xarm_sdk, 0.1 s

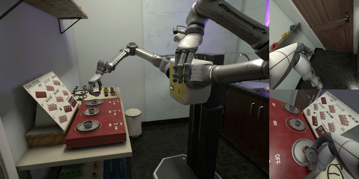R 671 -278 151, -1 0 -100, 81 59 -1, 53, tips 13 15 134, 26 84 135, 7 84 135, -11 47 60. L 343 480 407, 0 0 -100, -71 -70 0, 104, tips 9 10 133, 25 -112 135, 6 -113 135, -11 -113 131. Base. Camera 643 1016 535, -21 -94 -28, -97 23 -4
right.set_servo_cartesian([671.2, -278.1, 150.8, -179.6, -0.2, 126.1])
right.set_gripper_position(437)
right.move_thumb(12.7, 14.8, 133.9)
right.move_index(25.6, 84.2, 135.3)
right.move_middle(7.0, 84.4, 135.0)
right.move_ring(-10.8, 46.7, 60.5)
left.set_servo_cartesian([342.8, 480.4, 406.7, -179.9, -0.2, -45.2])
left.set_gripper_position(850)
left.move_thumb(8.8, 9.9, 133.1)
left.move_index(24.9, -112.5, 134.8)
left.move_middle(6.5, -112.6, 135.3)
left.move_ring(-11.4, -113.2, 131.3)
base.move(0.0, 0.0, 0.0)

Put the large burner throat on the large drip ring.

right.set_servo_cartesian([690.4, -248.5, 143.8, -180.1, 0.2, 125.0])
right.set_gripper_position(317)
right.move_thumb(12.7, 29.9, 131.9)
right.move_index(24.6, 76.4, 134.3)
right.move_middle(7.0, 76.1, 133.2)
right.move_ring(-10.8, 46.1, 60.6)
left.set_servo_cartesian([342.6, 480.5, 406.6, -180.0, -0.2, -45.3])
base.move(-0.1, -0.2, 0.0)
